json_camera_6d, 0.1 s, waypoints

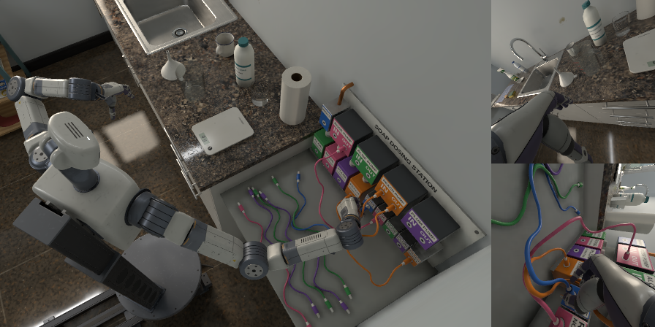R 414 175 1343, 74 5 67, -48 -67 57, 12, tips 15 28 124, 15 67 126, 6 44 74, -10 41 65, -22 40 59. L -481 -224 1424, 4 50 87, -46 78 -42, 96, tips 15 12 123, 21 -106 124, 4 -106 125, -13 -107 122, -28 -104 102. Base. Camera 1375, -4 -50 -87
{"right": {"position": [0.414, 0.175, 1.343], "rotation": [-0.473, 0.743, 0.473, -0.475, -0.667, 0.574], "gripper": 0.012, "thumb": [0.015, 0.028, 0.124], "index": [0.015, 0.067, 0.126], "middle": [0.006, 0.044, 0.074], "ring": [-0.010, 0.041, 0.065], "little": [-0.022, 0.040, 0.059]}, "left": {"position": [-0.481, -0.224, 1.424], "rotation": [0.885, 0.385, -0.263, -0.465, 0.777, -0.425], "gripper": 0.096, "thumb": [0.015, 0.012, 0.123], "index": [0.021, -0.106, 0.124], "middle": [0.004, -0.106, 0.125], "ring": [-0.013, -0.107, 0.122], "little": [-0.028, -0.104, 0.102]}, "base": [0.000, 0.000, 0.000]}

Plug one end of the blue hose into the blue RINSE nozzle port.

{"right": {"position": [0.414, 0.175, 1.344], "rotation": [-0.478, 0.741, 0.472, -0.470, -0.669, 0.575], "gripper": 0.010, "thumb": [0.015, 0.031, 0.124], "index": [0.015, 0.063, 0.125], "middle": [0.006, 0.044, 0.074], "ring": [-0.010, 0.041, 0.066], "little": [-0.021, 0.039, 0.059]}, "left": {"position": [-0.481, -0.224, 1.425], "rotation": [0.884, 0.385, -0.263, -0.465, 0.777, -0.425], "gripper": 0.096, "thumb": [0.015, 0.012, 0.123], "index": [0.021, -0.106, 0.124], "middle": [0.004, -0.106, 0.125], "ring": [-0.013, -0.107, 0.122], "little": [-0.028, -0.104, 0.102]}, "base": [0.000, 0.000, 0.000]}
